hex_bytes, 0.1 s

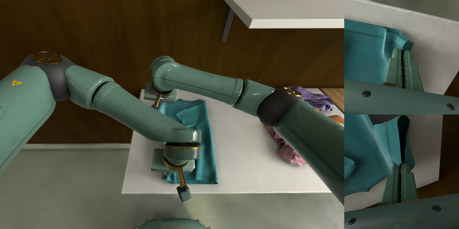R -57 419 380, -19 93 31, -98 -20 0, 3. L -16 469 129, -18 98 0, -98 -18 0, 4. Base. Head 0 52. Camera 1264, 0 79 61, 100 0 0

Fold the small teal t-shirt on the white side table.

7E97A97D97D480080DF327FC7EB7F17CF8027FDFFF800800800800800
